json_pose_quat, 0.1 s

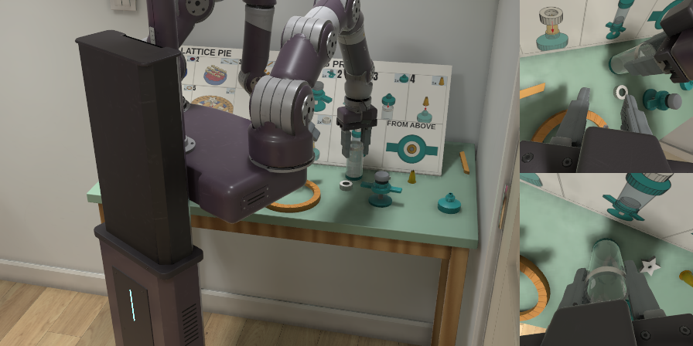R 513 -35 882, -1 0 -100, 89 -47 0, 44. L 414 46 935, 56 -31 -77, 4 -92 40, 40. Base. Camera -810 -999 1679, 62 63 -47, 70 -71 -2
{"right": {"position": [0.513, -0.035, 0.882], "rotation": [0.000, -0.856, -0.517, 0.003], "gripper": 0.044}, "left": {"position": [0.414, 0.046, 0.935], "rotation": [0.190, 0.937, 0.077, 0.282], "gripper": 0.040}, "base": [0.000, 0.000, 0.000]}

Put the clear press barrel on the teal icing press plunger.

{"right": {"position": [0.513, -0.035, 0.888], "gripper": 0.040}, "left": {"position": [0.414, 0.041, 0.934], "rotation": [0.190, 0.938, 0.059, 0.283]}}
